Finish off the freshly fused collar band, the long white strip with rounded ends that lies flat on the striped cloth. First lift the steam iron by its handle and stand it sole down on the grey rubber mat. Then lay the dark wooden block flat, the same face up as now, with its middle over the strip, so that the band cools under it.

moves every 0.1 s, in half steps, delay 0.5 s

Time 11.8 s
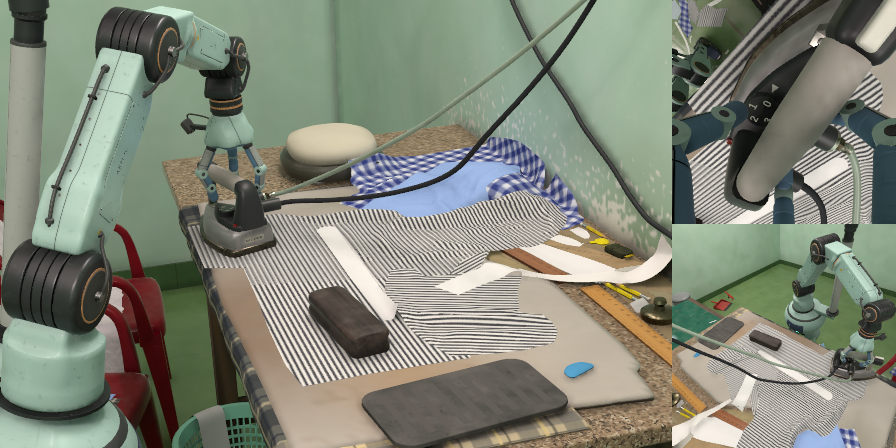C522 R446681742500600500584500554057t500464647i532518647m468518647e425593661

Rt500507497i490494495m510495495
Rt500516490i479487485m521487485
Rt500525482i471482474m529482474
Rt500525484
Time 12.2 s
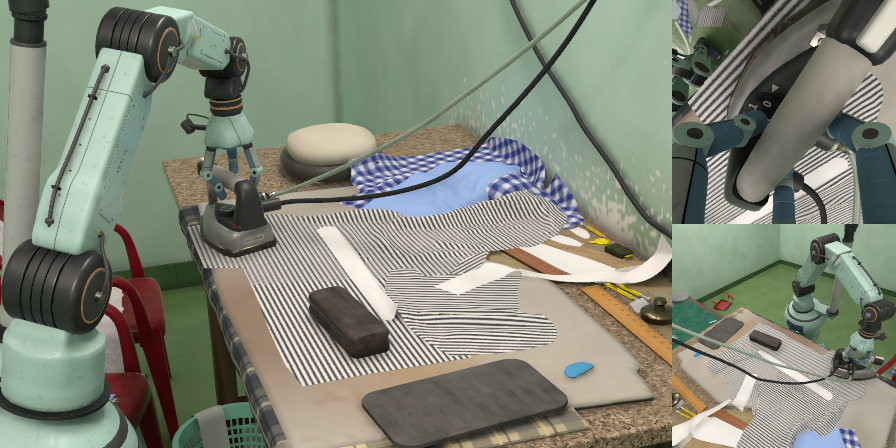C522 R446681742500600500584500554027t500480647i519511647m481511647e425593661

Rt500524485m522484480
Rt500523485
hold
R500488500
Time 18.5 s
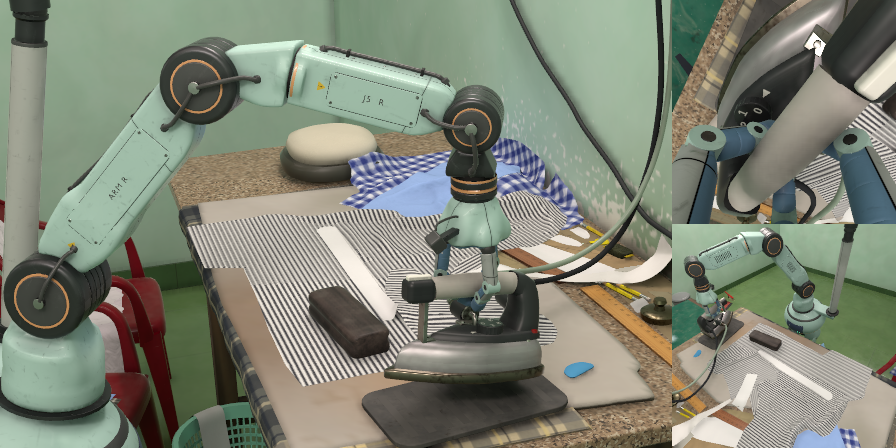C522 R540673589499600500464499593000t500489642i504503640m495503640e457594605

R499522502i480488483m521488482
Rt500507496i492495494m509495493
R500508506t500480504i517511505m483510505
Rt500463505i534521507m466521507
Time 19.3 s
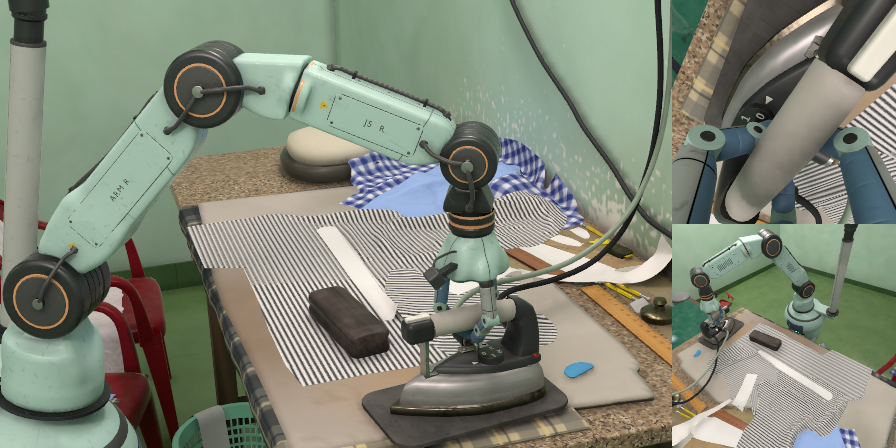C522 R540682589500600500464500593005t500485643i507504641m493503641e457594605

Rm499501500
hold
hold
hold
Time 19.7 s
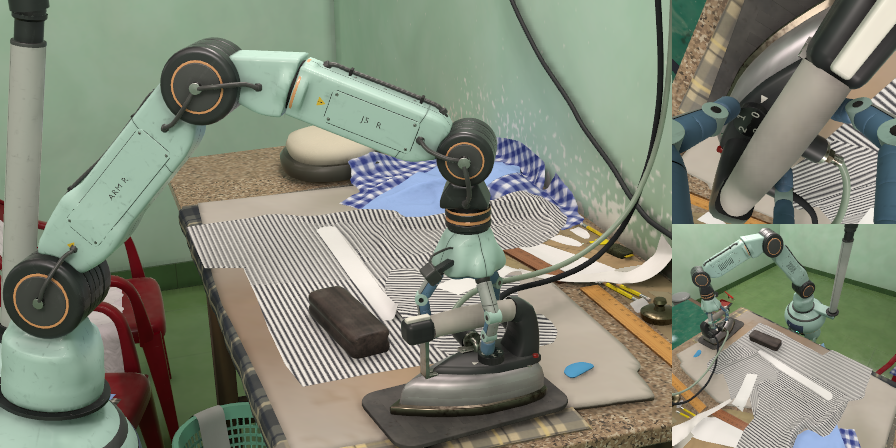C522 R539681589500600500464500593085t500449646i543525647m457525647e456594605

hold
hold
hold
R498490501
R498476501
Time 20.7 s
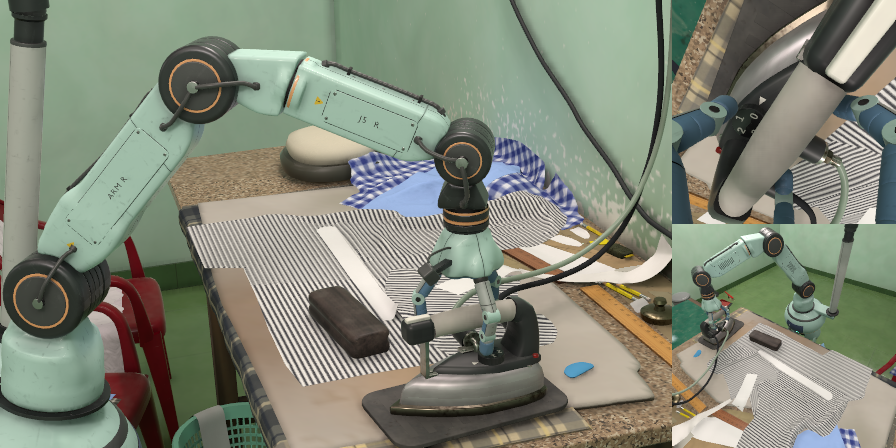C522 R538679589500600500464500593086t500449647i544526647m456525647e455593605

R469478544501534502500
R462490555501544502500
R457498560500550500500
R456500563502552499500
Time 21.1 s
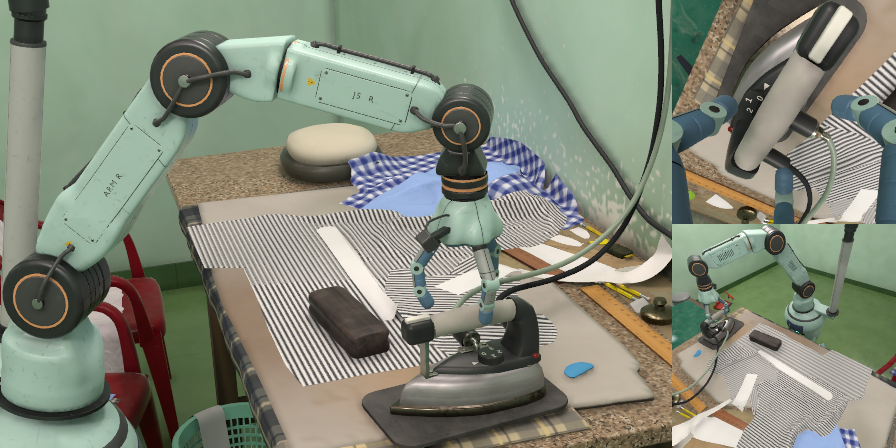C522 R538666590501600500467500594087t500449647i545526647m456525647e452590606

R456500563502550499500
R456500563502552501500
R456500563502552501500
R456504563500552500500
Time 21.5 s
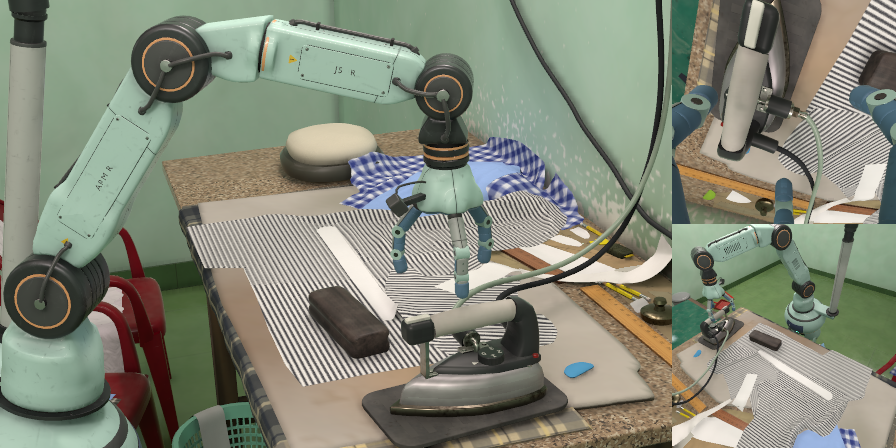C522 R531661600500600499495501600121t500432647i559534647m441534647e444585610

R456508563500552500500
R456518563502552501500
R456528563502552501500
R458540562502550499500
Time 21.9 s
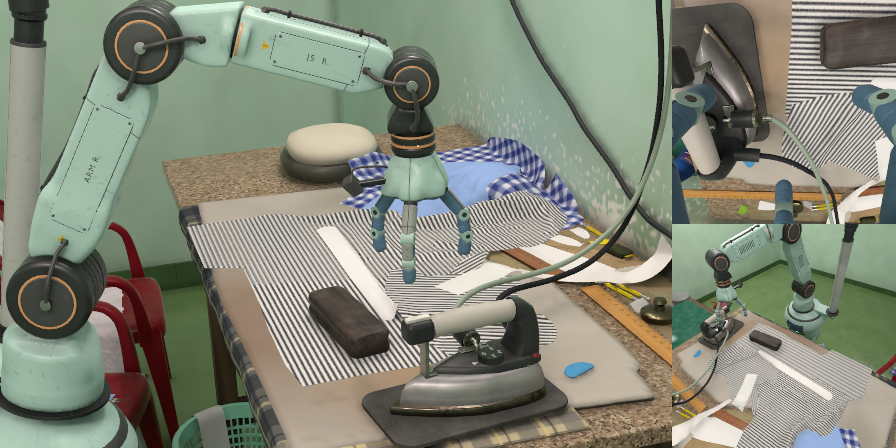C522 R521661614500600500533500594122t500431647i559534647m440534647e434580614

R460548562502550499500
R463546552502544501500
R471540542502534501500
R481528528502524499500
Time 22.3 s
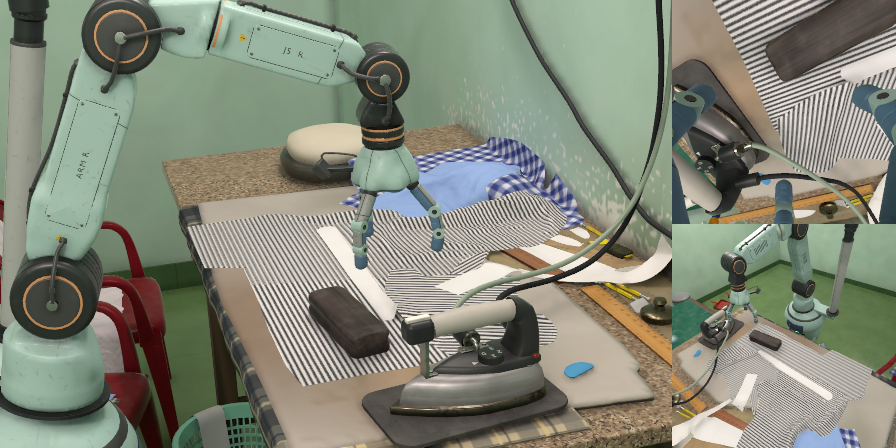C522 R511664628500600499567500575122t500431647i559534647m440534647e427578616

R488516516502514499500
R494508508
R499502502501502502500
hold
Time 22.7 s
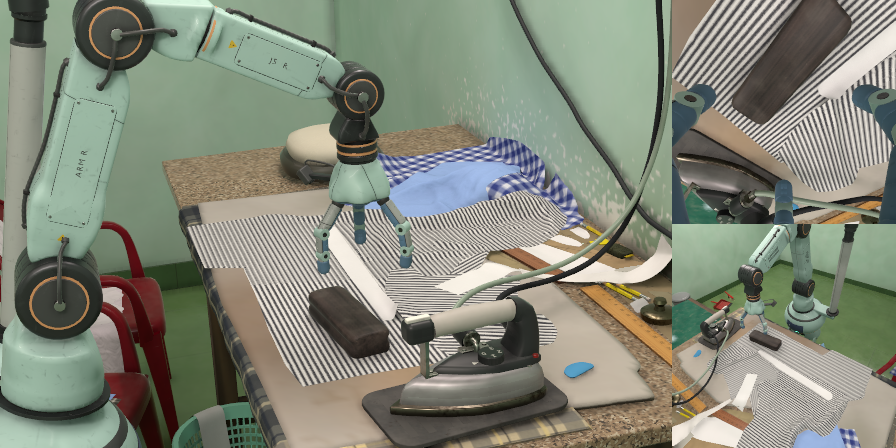C522 R503674640500600499588500547122t500431647i559534647m440534647e426577618

R502500499500500500500
R500502500
R500510500
R502520499
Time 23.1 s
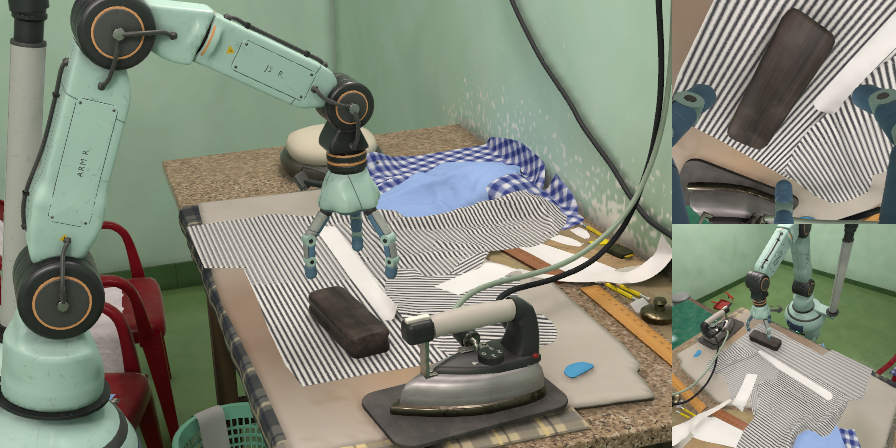C522 R500677644500600500592500539122t500431647i559534647m440534647e426577618

R504540499
R504556499
R504564499
R502566499
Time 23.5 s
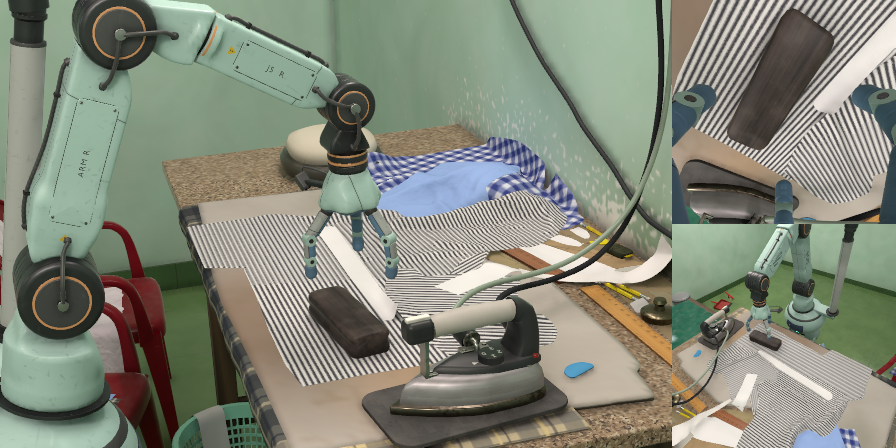C522 R500678644500600500592500539122t500431647i559534647m440534647e426577618

R500556500
R500542500
R500530500
R500522500
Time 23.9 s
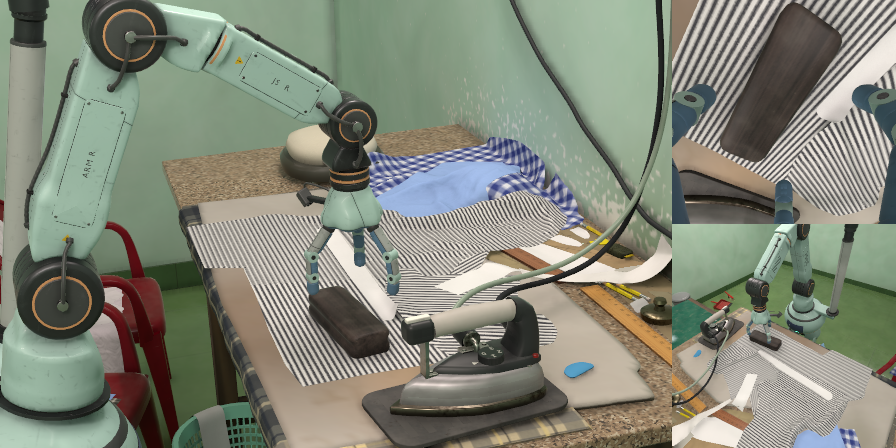C522 R501687643500600500592500539122t500431647i559534647m440534647e431579620

R500512500
hold
hold
Rt500506500i496497500m504498500
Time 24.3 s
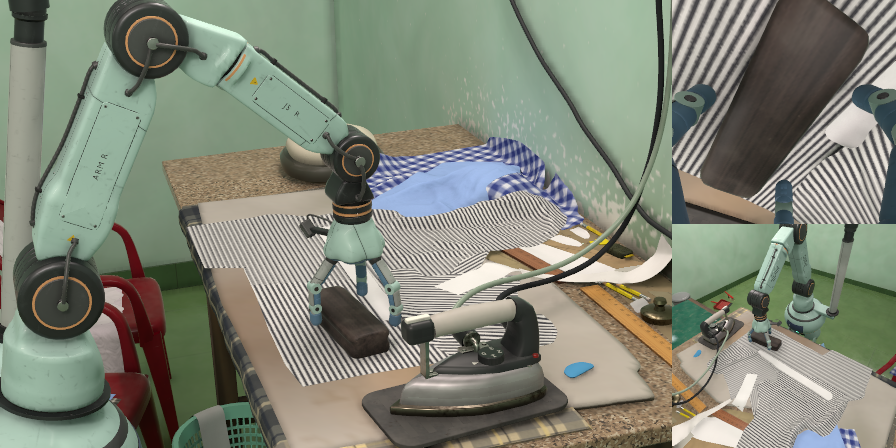C522 R501699643500600500592500539122t500431647i559534647m440534647e437582621

R500500500t500512500i490494500m509495500
Rt500511500m509495500
Rt500507500i490494500m509495500
Rt500504500i490494500m509495500
Rt500491500i490494500m509495500
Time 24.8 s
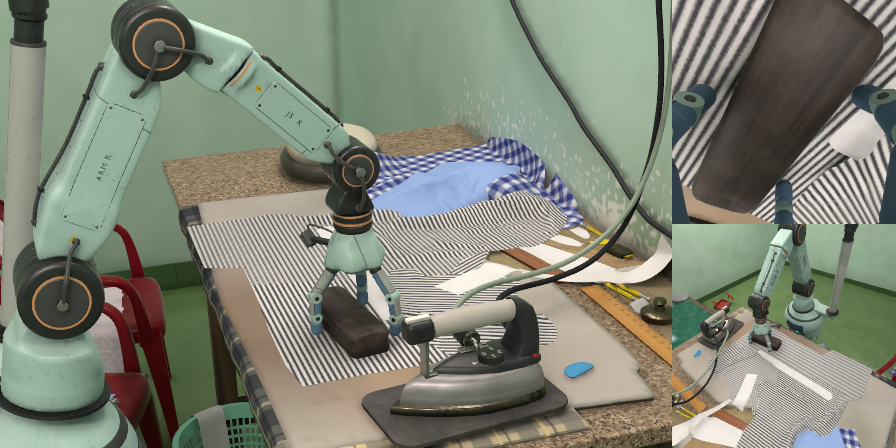C522 R501701643500600500592500539121t500432647i559534647m440534647e437582622

Ri490494500m510494500
Ri491495500m510494500
Ri495497500m504498500
Ri501501500m505497500
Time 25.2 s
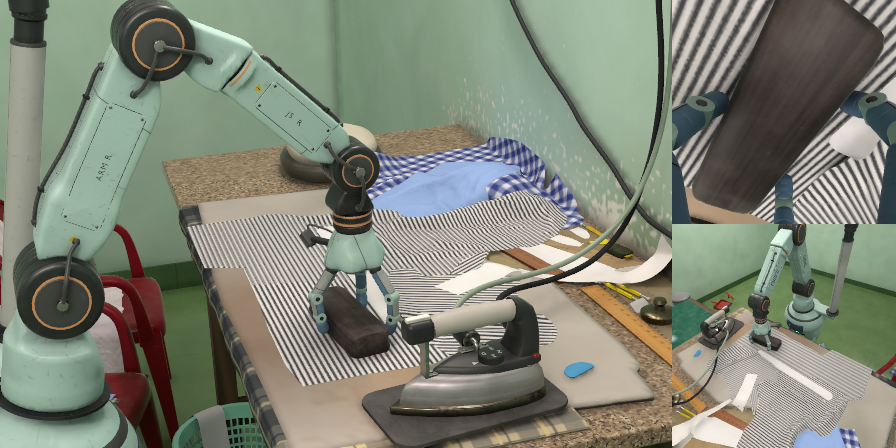C522 R501701643500600500592500539097t500443647i548527647m451528647e437582622

Rt500510500i496497499m504497499
Rt500518500i488492497m512493497
Rt500524498i478487493m520488493
Rt500525497i476485491m523486491
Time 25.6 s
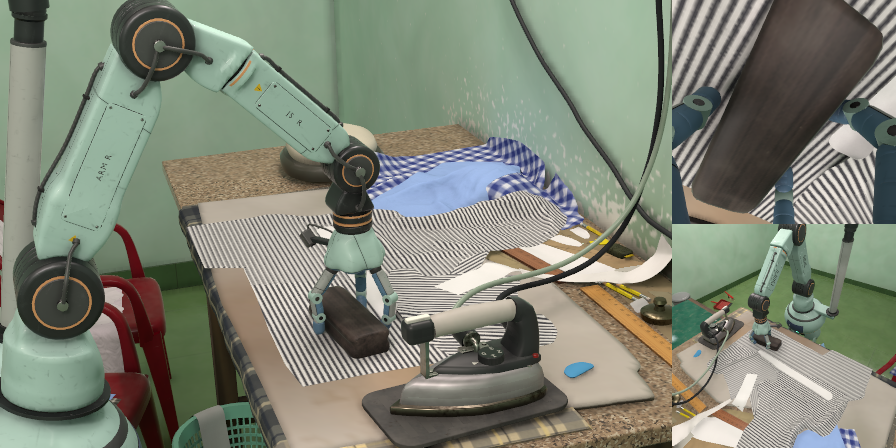C522 R501701643500600500592500539086t500434647i537522647m462522647e437582622

R500498500t500524497i483485493m517485493
R500488500t500528496i488483494m512483494
R500474500t500526497i492482495m507483496
R500456500m507483495
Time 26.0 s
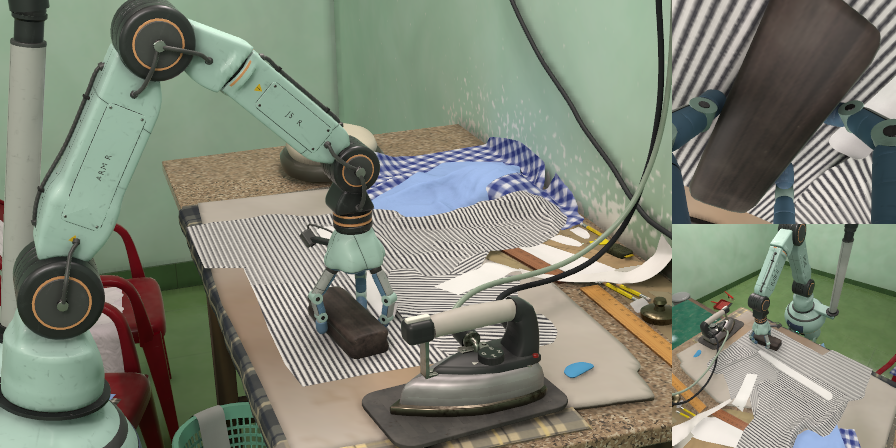C522 R501701643500600500592500539071t500442647i531520646m469520646e437582622

R500442500i493481494m506482495
R499448498
R499464498i494481494m506482495
R500482500i495481494m505482495
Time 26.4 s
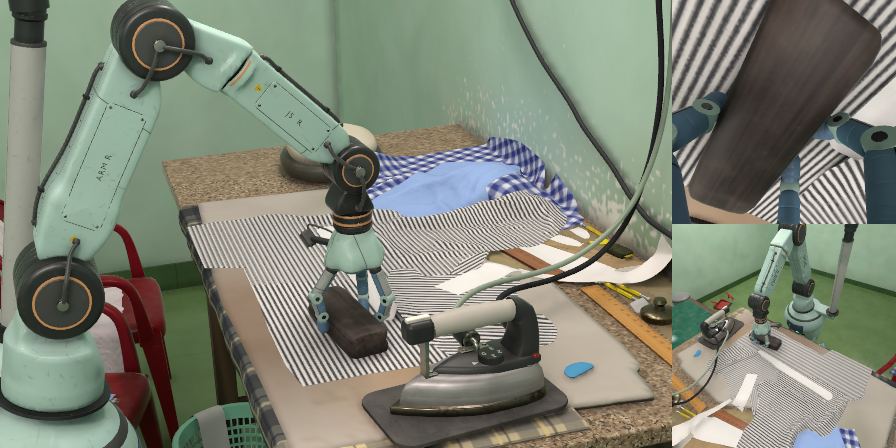C522 R501700643500600500592500539059t500443647i520519644m480519644e436582621

hold
Ri496481494m503482495
Ri497481495
hold
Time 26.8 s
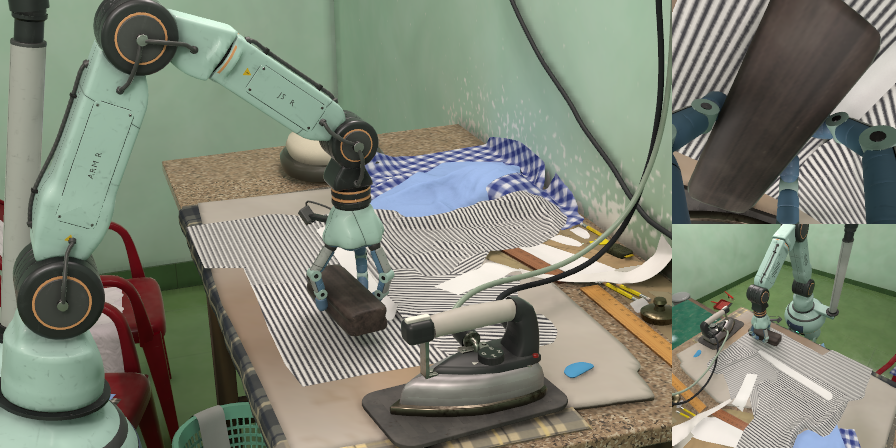C522 R501689643500600500592500539059t500442647i520518644m479518644e431579620

R499498504i498481496m502482496
R501498516
R502498535500502500500t500528497i499481496m501482496
R505498559500504500500
R507498581501506502500
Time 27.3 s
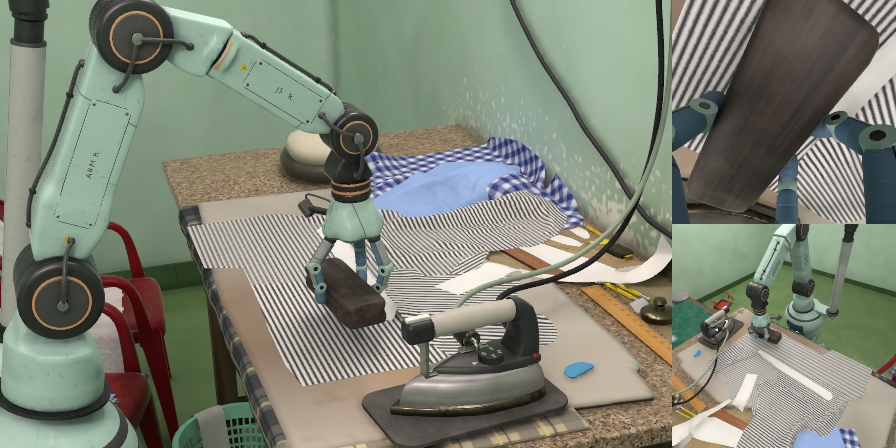C522 R501688643500600500592500539059t500441646i521517644m479516644e431579620

R509498597501508502500
R512498605500508500500
R511498609500506500500
R509498610502506499500
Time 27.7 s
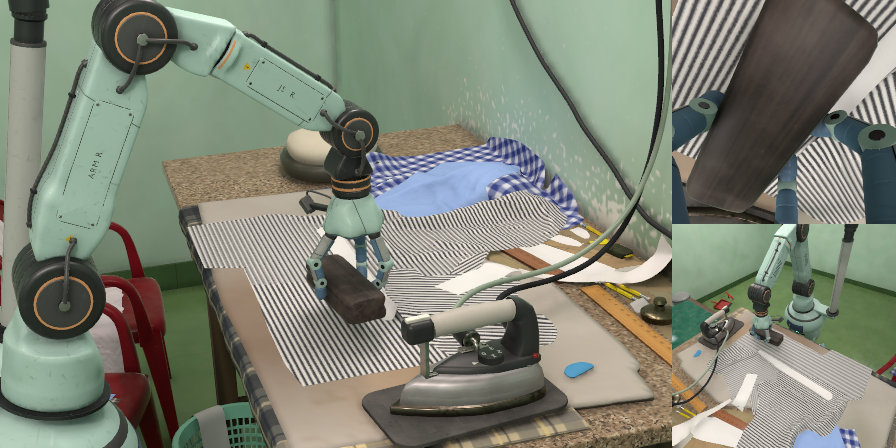C522 R502688651500600500593500537059t500440646i521516645m479516644e433580622

R509498610502506499500
R509498602502506501500
R509504595502506501500
R507516575502506499500
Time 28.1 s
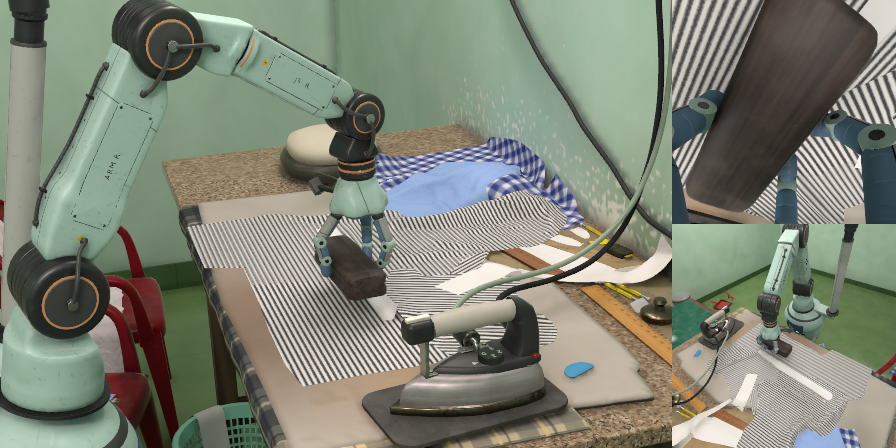C522 R504688673500600499595500532059t500440646i521516645m479516644e440585631

R505532546
R502540520
R502538506
R500532500
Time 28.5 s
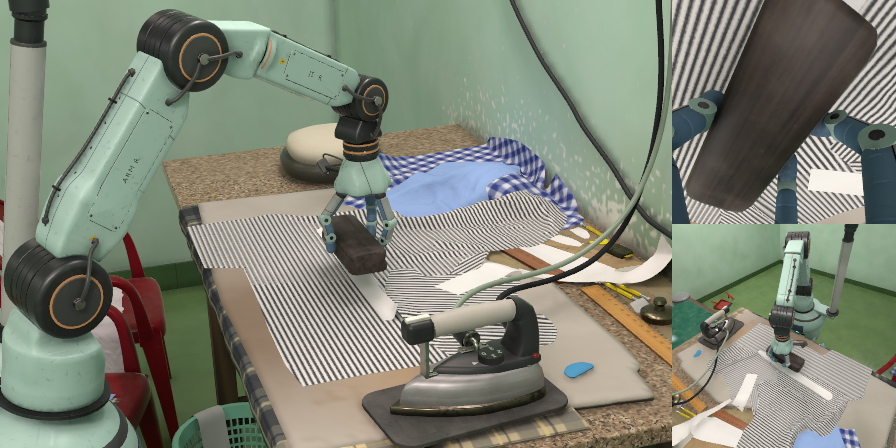C522 R507689695500600500596501527059t500440646i521516645m479516644e446593642

R500524500
R499514498
R499506498
hold
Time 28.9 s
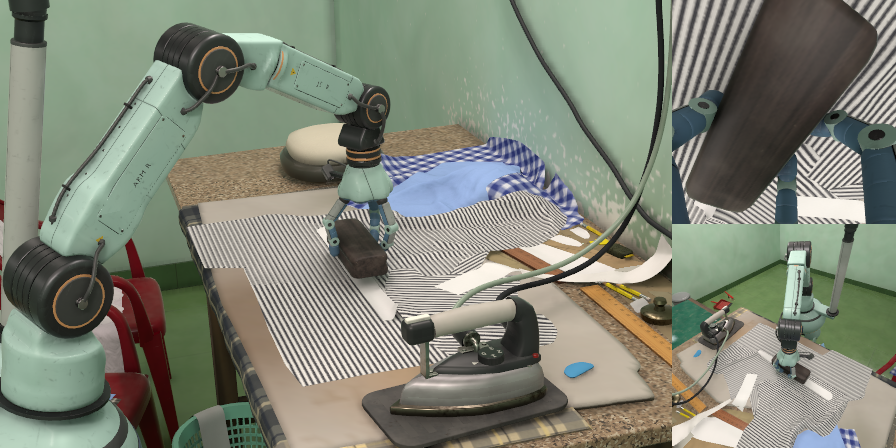C522 R507697702500600500597500526059t500440646i521516645m479516644e449598648

hold
R500502500t500516500i499490498m501491499
Rt500501500i500499500m500499500
Rt500498500i502501500m498501500
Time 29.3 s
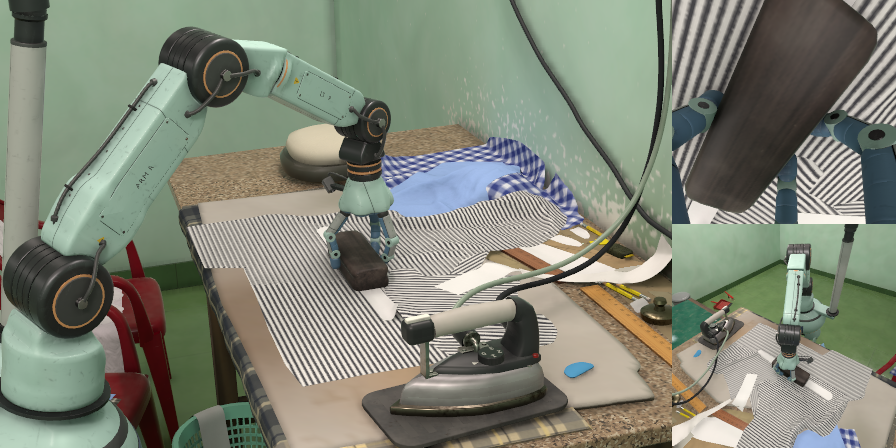C522 R507701702500600500597500526059t500440646i521516645m479516644e450599648

Rt500497500i504502500m496502500
Rt500493500i514506501m486506501
Rt500485500i534515501m469514502
Rt500492500m474512502
Rt500501500i517508500
Rt500509501i504501500
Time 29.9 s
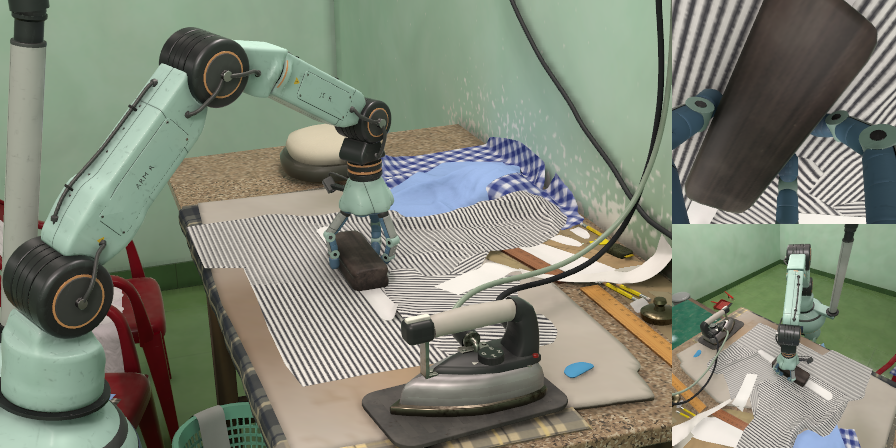C522 R507701702500600500597500526064t500437646i522518645m478518644e450600649

Rt500510500
R500494500t500500499i506503500m492504500
R500484500t500497500m492504500
R500468500t500496500
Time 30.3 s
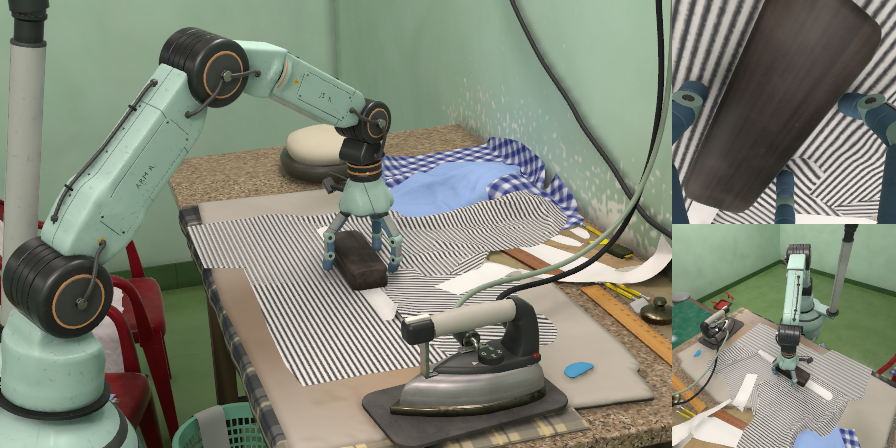C522 R507701702500600500597500526113t500428646i553531646m450530647e450600649

R500446500
R494428495i501501500
R486420489
R475416478
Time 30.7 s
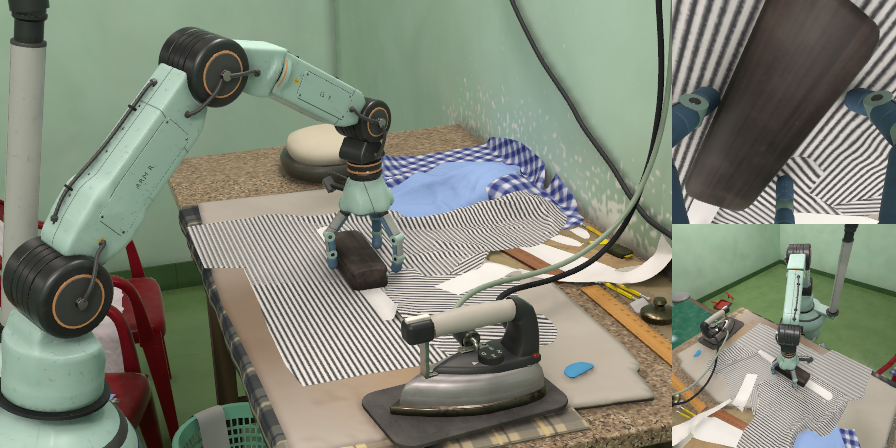C522 R507700702500600500597500526118t500432646i557533647m443534647e450599648

R463418465
R457424460
R458434462
R466450470
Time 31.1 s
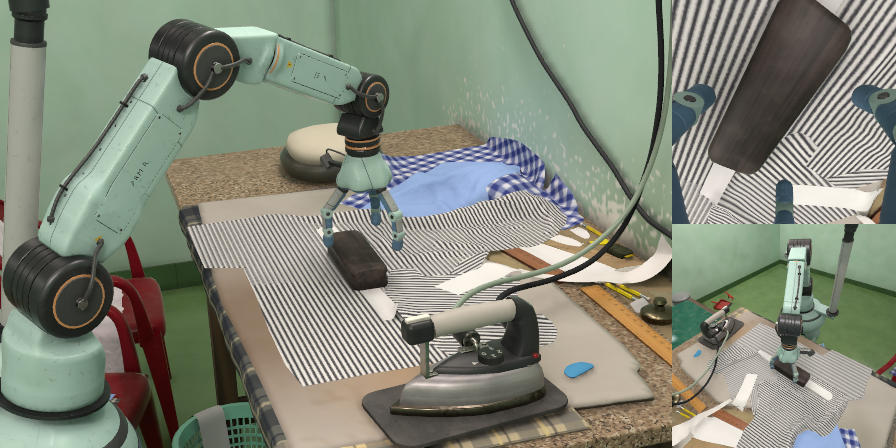C522 R506685701500600500597500526122t500431647i559534647m441535647e446594644

R477468479
R488482489
hold
R500498500
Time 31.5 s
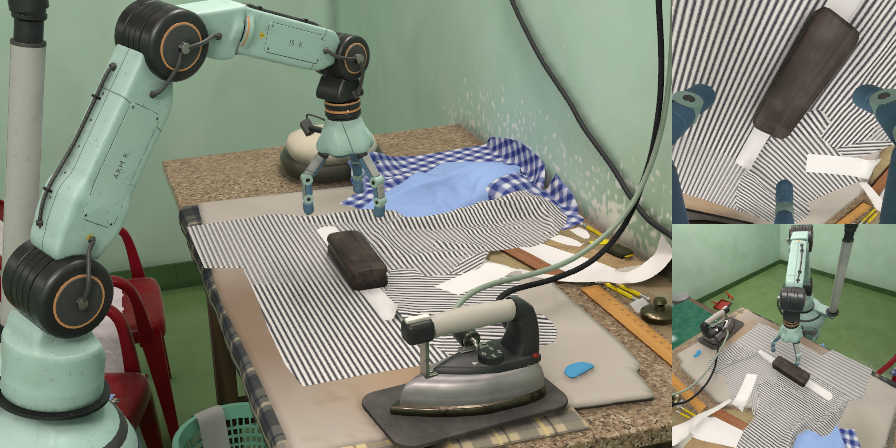C522 R497669693501600501597499526122t500431647i559535647m441535647e435584635

hold
hold
hold
hold
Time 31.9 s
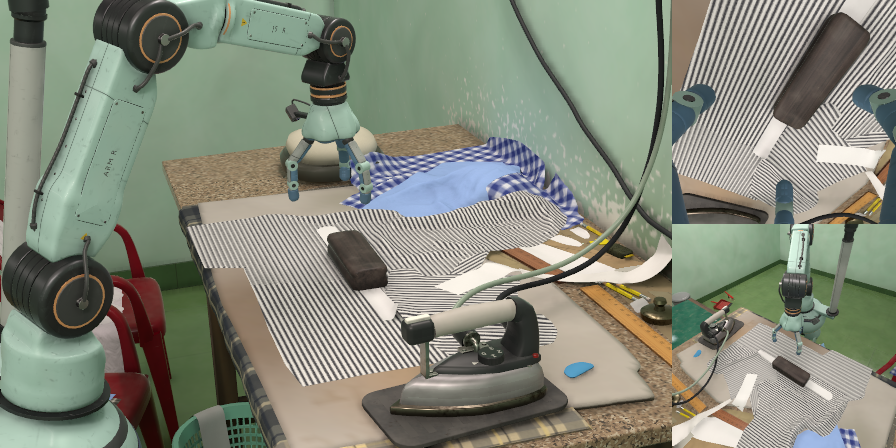C522 R494664690500600500597500526122t500431647i559535647m441535647e432582632

hold
hold
hold
hold
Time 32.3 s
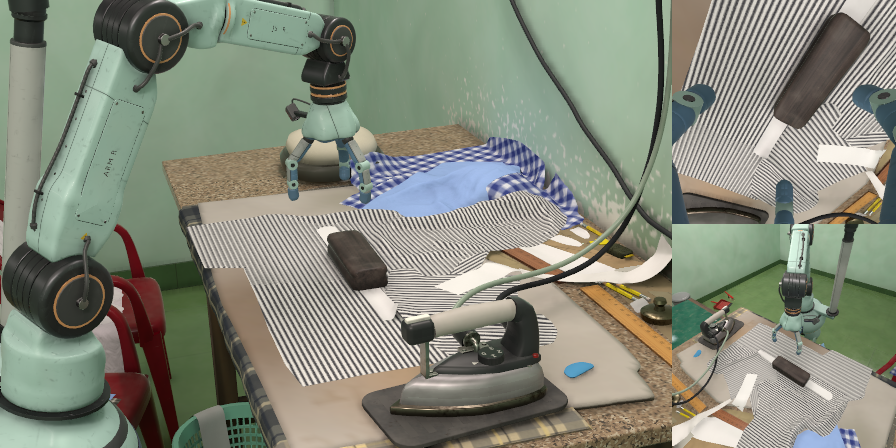C522 R494664690500600500597500526122t500431647i559535647m441535647e432582632

hold
hold
hold
hold
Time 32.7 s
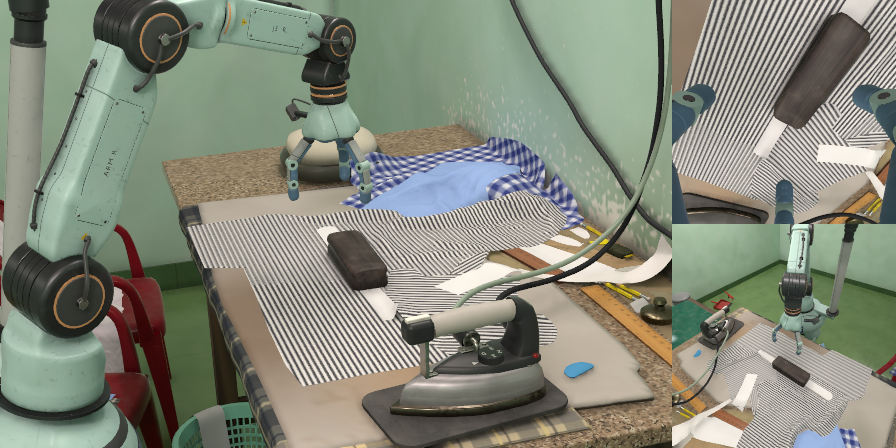C522 R494664690500600500597500526122t500431647i559535647m441535647e432582632

done
